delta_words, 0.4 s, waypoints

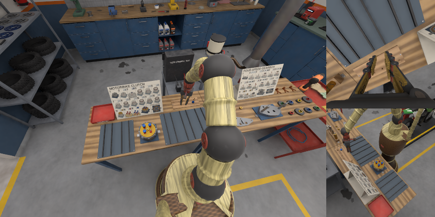R 183 831 620, -1 100 0, -96 0 28, 27. Base. Camera 926, 0 83 56, 100 0 0

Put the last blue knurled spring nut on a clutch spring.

R right 113 down 42 away 78 ccw 29
